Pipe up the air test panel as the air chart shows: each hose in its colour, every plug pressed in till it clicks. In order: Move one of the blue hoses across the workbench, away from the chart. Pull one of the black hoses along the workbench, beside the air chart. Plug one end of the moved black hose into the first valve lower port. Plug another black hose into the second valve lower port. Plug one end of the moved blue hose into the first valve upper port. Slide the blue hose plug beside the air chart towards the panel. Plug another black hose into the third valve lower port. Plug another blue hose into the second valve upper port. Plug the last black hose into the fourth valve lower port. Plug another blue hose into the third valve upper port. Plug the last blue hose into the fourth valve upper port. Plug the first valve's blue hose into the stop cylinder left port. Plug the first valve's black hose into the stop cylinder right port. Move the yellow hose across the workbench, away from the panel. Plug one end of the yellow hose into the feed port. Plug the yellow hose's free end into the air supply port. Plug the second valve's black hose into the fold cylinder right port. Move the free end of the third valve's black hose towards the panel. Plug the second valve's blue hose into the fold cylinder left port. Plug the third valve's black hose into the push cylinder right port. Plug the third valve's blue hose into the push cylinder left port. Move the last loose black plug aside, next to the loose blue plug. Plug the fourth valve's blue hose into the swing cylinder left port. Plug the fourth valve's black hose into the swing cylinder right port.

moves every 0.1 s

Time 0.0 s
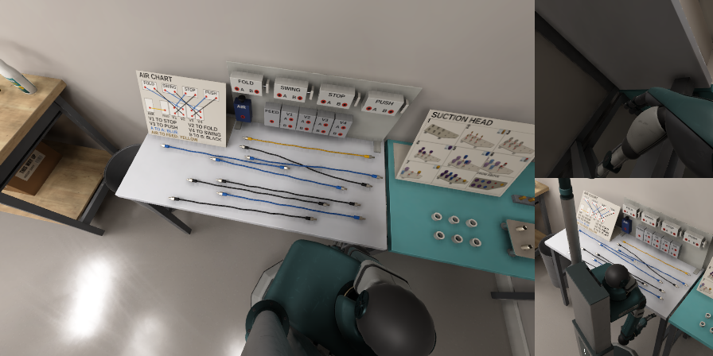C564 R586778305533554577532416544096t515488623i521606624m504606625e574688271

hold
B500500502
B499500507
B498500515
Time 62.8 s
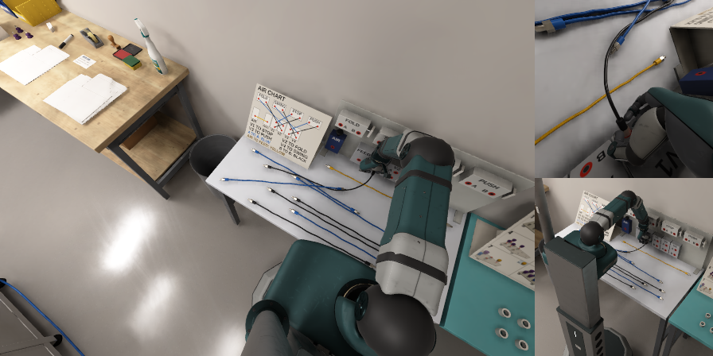C564 R630734373565576498429561536013t519527606i518567608m507544569e593608316

R498499497t498500500m500500505
R495496494m500499504
R491490490500499500500t499500500
R489484486
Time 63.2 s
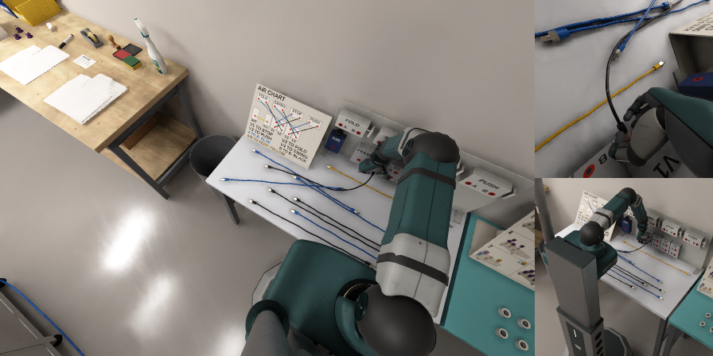C564 R627731370565576499429561535013t517527606i518567608m507543574e593604316

R488478480501500500500
R490475474502503500500
R498481467504509500500
R507490460506514500500
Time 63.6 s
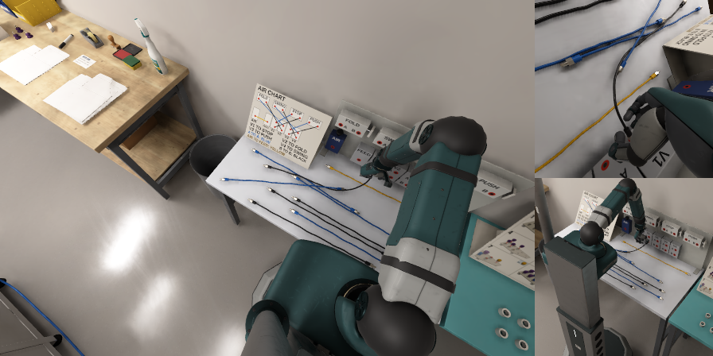C564 R625722358565576497433560544013t517527606i518567608m507543574e592588313

R517498453509520500500
R524503447511525499500
R527505443513527499500
R527504443513528499500
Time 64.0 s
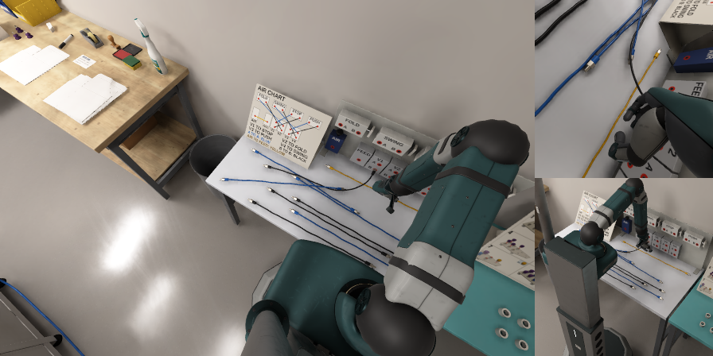C564 R633723336563577487455550574013t517527606i518567608m507543574e601583306

R526504445512527499500
R525504447512526499500
R525504447512526498500
R526504445513527498500
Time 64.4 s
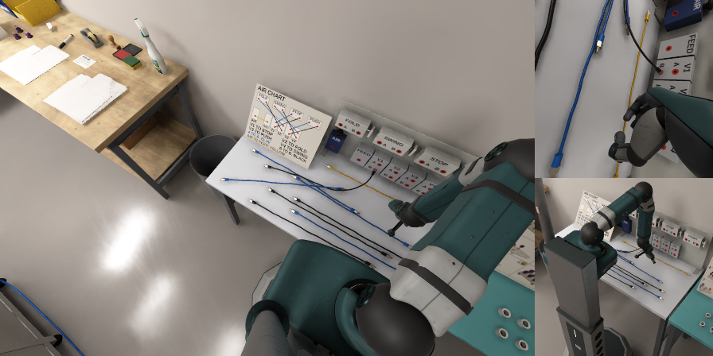C564 R643725314557579477489534593013t517527606i518567608m507543574e613583297

R526503444514528497500
R525503445513527497500
R524504448512526497500
R523506450511524496500
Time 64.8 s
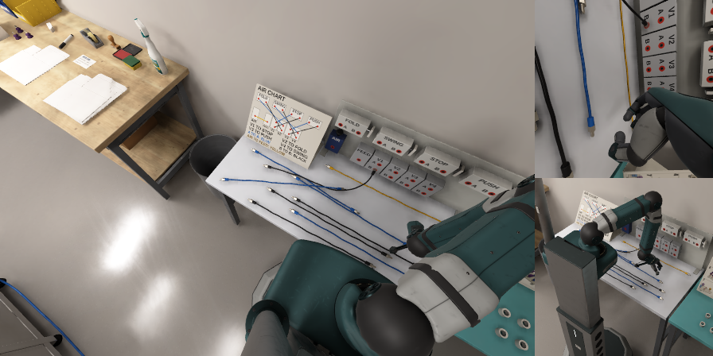C564 R653727292549582472528516595013t517527606i518567608m507543574e626588284

R522509451510522496500
R521512452508520497500
R519513457506517497500
R516513463505514497500
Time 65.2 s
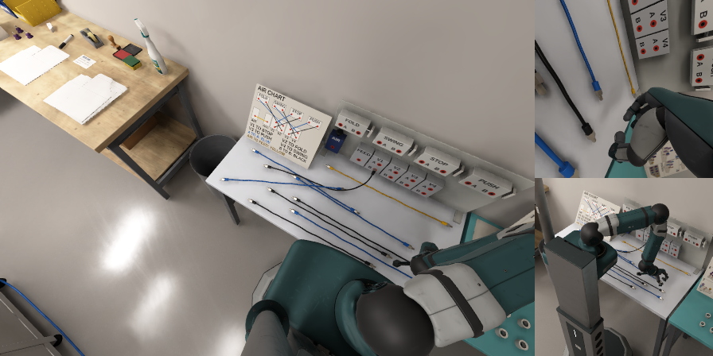C564 R660732274545584468553503585013t517527606i518567608m507543574e635596270

R512510473503511498500
R508507481502507499500
R505503490
R501501496500501499500
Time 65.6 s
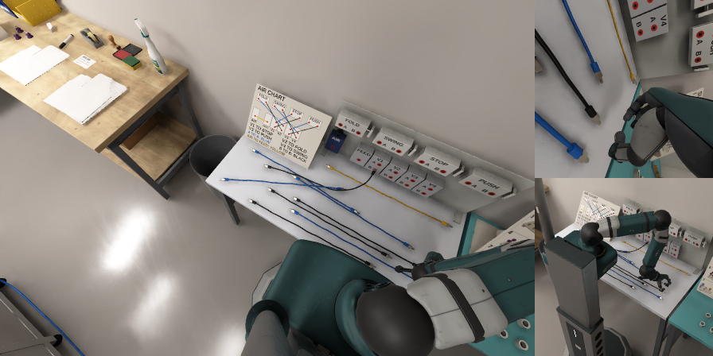C564 R663734267543584467560500580013t517527606i518567608m507543574e638600263

hold
hold
R496506503499498499500t500501500i500499500
R491513507499496499500t500503499i500497499
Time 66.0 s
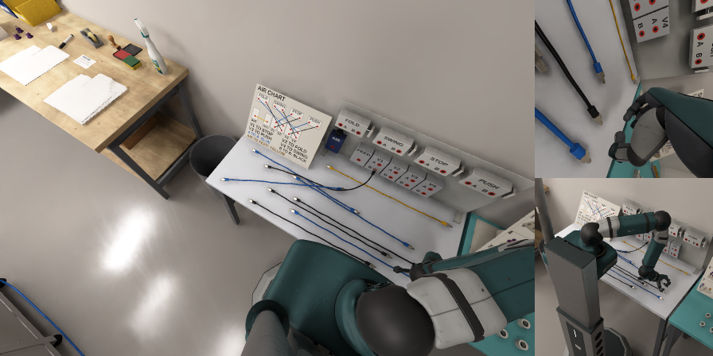C564 R662736268545583467559500581012t517528606i518566608m507543574e638602264

R487519510498494498500t500502500i500497500
R486522511498493497500t500503499i500498499
R489522509499495498500t500499500i500500501
R494519505500497499500t500501499i500498499m500500499
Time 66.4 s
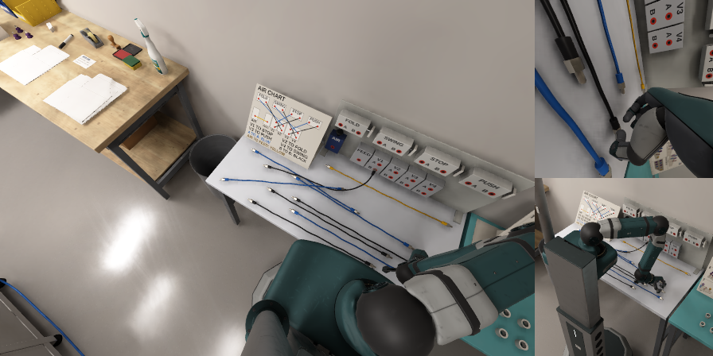C564 R658745271550581469553500585009t517530606i518564608m507543574e637612268

R497514502t500499501i500500501m500501500
R499510501t500501500i500498499
R500506501t500500501i500501501m500500501
R499503500500500500500
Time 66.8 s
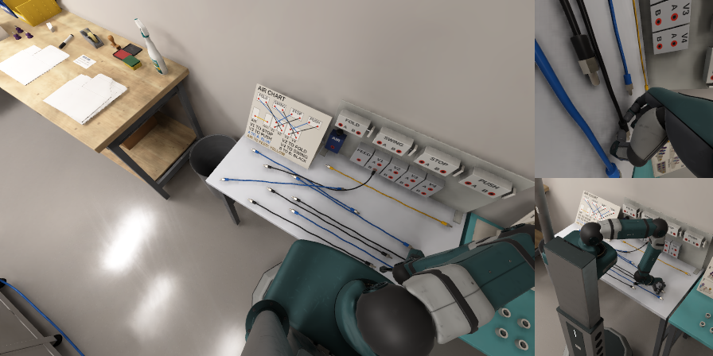C564 R658748272550581470552500585008t517530606i518563607m507544574e637617269

Rt501504501i500496501
hold
R499502500t501504501
R499502499t501499500i500500501
Rt501504498i501495498m500500499
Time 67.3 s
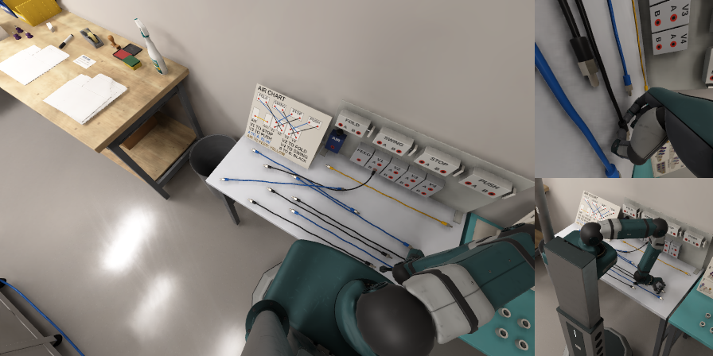C564 R657747272550581470552499585004t517533607i518561608m507543574e637617269

R500502499t502509495i502490495m500500497
Rt502514493i503487493
Rm500500497
Rt502513493i502487493m500500497
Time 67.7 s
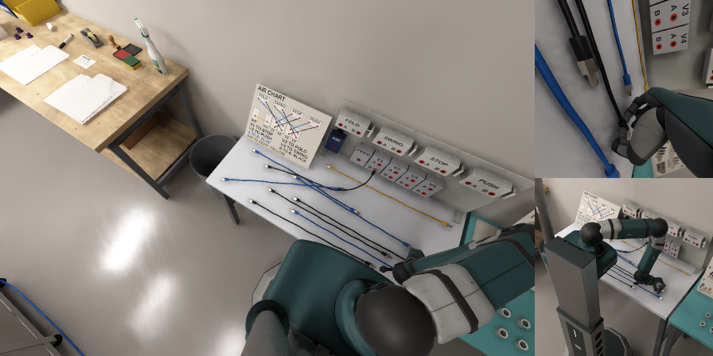C564 R658747272550581470552499585002t517535605i520559607m507543571e637616269

Rt502513493m500500497
R499502499499499500500m500500497
R499503499498498499500i501487494m500500497
R499503499498498498500
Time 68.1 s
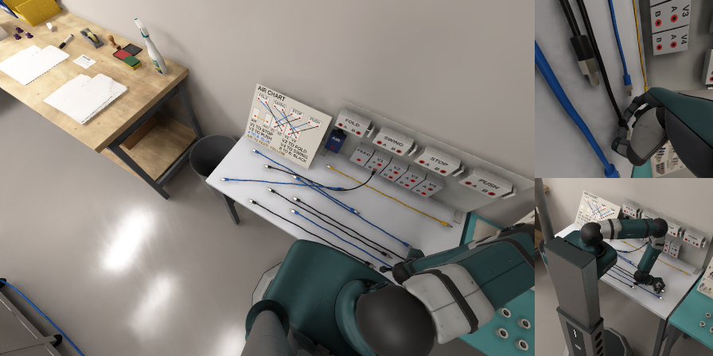C564 R658747272551580470552499586002t518535606i520559607m507543568e637617269

R498504498498497497500m500500497
hold
R498504498498499500500
R497501498m500501498
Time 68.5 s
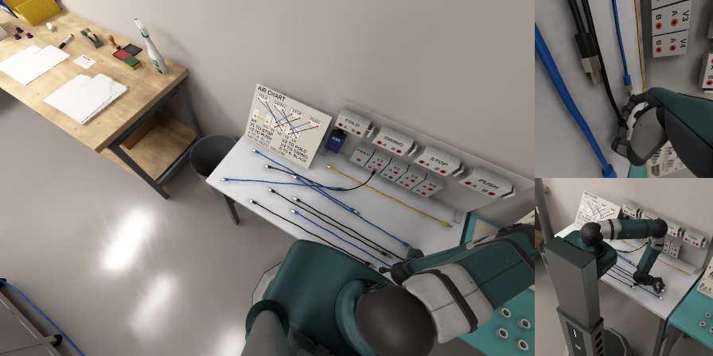C564 R658747272555578470550499587001t518535606i523558606m507543564e637618269

R497496500498499500500
R498486502499498500500
R499474505499498500500t502511494i497490495m500501499
R496468510498495501500t501507497i496494497
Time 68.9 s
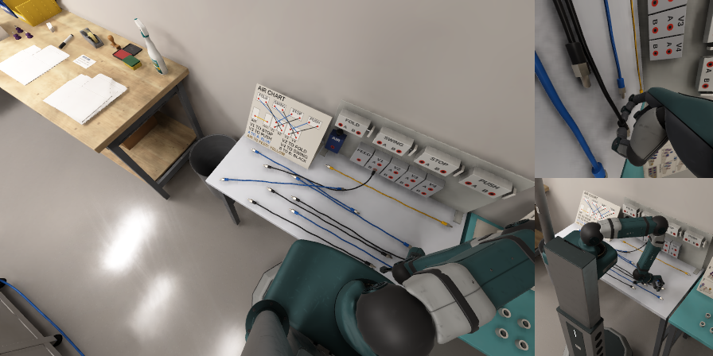C564 R657741273555578470548500588002t518535606i523558607m507545563e636612270

R494467517495491502500t501505498i497495498
R492471525490486504500i499495497
R489476532486481506500t500506497i500494497
R487482537484477506500t500507496i501494497
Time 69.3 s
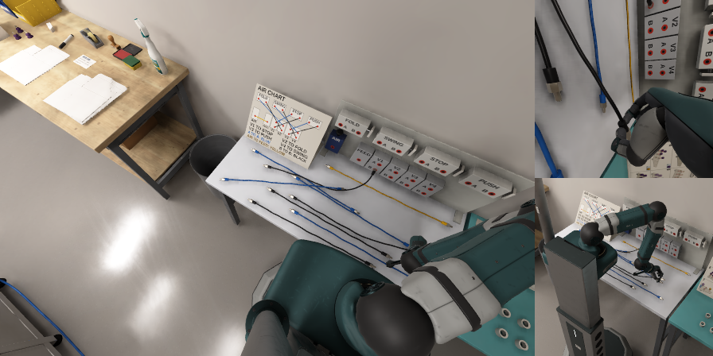C564 R654730281557577471533511594003t518534607i518559607m507545562e631595278

R486488541484475505500t500508495i501493496
R485493542484474504500t500510494i502491495
R485497543484473503500t500511494i502490494
R485499543485473502500t500512494i502489494
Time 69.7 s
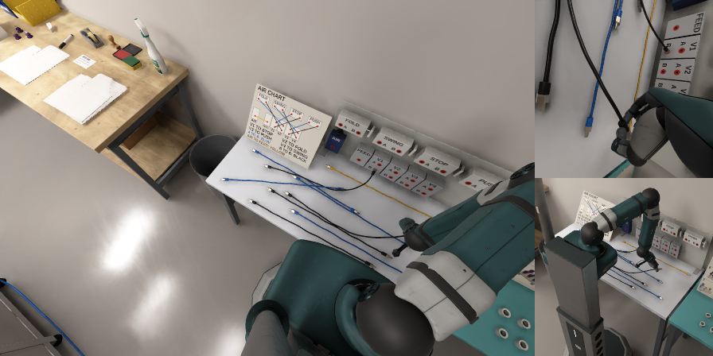C564 R648725300564573475492538592003t518534606i519558607m507545562e622585289

R485500542486474501500t501514493i503488493
R484501542487474501500
R483501544487474501500t501514493i500487493
R482501547487473501500i494490495
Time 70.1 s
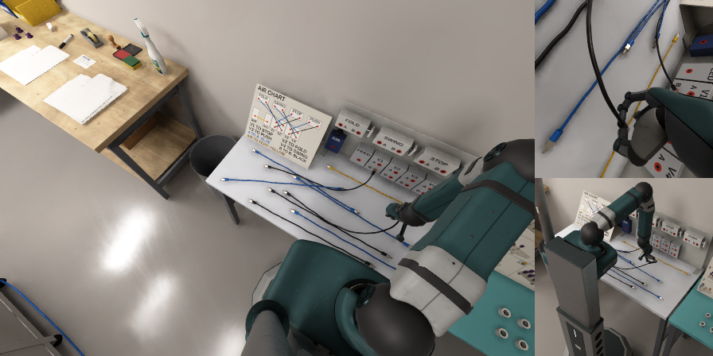C564 R642725318570570487459554573000t515536605i527556606m507545562e612584298

R481501550487473501500
R482503550489475501500t504513493i496488493
R486505549491479501500i501486491
R494508544494485501500
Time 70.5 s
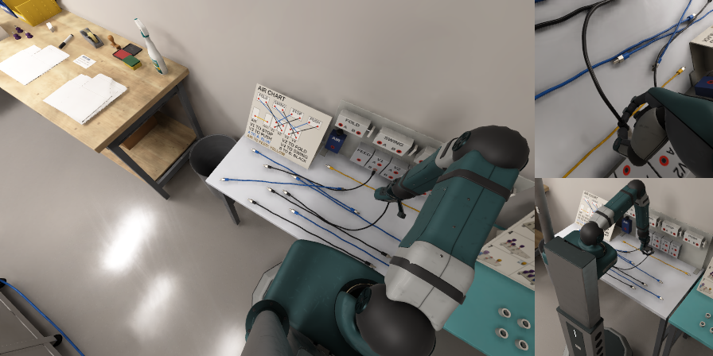C564 R636727339571570501437564544001t516535606i521558608m507545562e603586306

R503510536497491500500
R509512529
R511513525500499500500
R510511520
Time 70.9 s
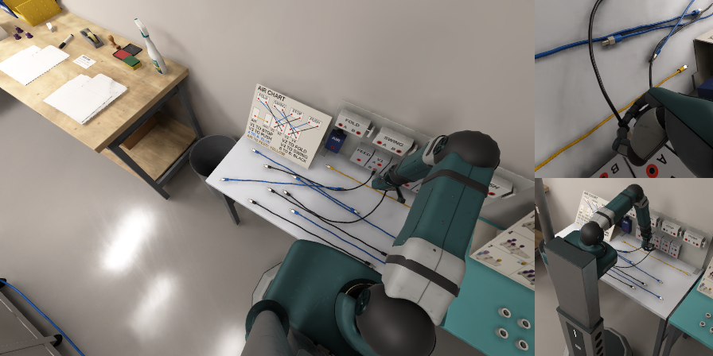C564 R639731351571570505433565537002t517535606i518558608m507545562e602596310

R507508514
R504504508t501512494i503487492
Rt500508496i502491494
Rt500506497i502493496
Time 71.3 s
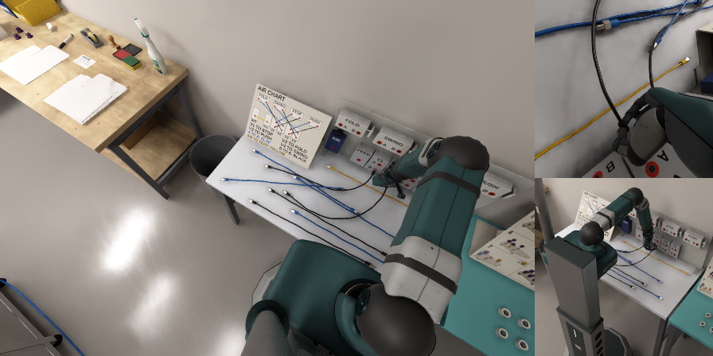C564 R642734356571570505433565537002t517535606i518558607m507545562e602600310

hold
hold
hold
hold
